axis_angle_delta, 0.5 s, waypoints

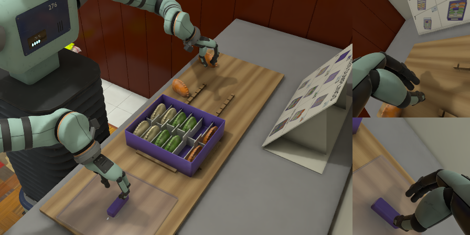R 523 -234 102, 0 0 -100, 100 3 0, 36, tips 13 15 104, 18 64 105, 4 63 105. L 476 347 128, 12 5 -99, -57 -82 -11, 13, tips 13 -26 105, 18 -52 106, 4 -52 105. Base. Camera 928 -603 842, -38 62 -68, 85 53 1

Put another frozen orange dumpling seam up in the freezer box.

right position: 0.0 0.0 0.0; rotation: -0.98 -0.14 -0.15 0.1; gripper: 3.6; thumb: 0.0 0.0 0.0
left position: -7.3 13.4 -2.4; rotation: -0.14 0.18 0.97 31.1; gripper: 1.3; thumb: 0.0 0.0 0.0; middle: 0.0 0.0 0.0
base: 0.0 0.0 0.0
